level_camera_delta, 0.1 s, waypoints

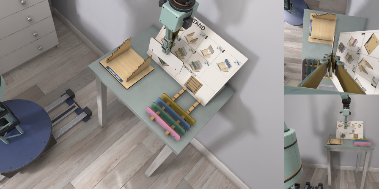R 219 744 678, 3 100 0, 71 -2 70, 3. Base. Camera 947, 12 86 50, 99 -14 0

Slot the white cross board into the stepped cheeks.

R449487542500497503497 B499500500
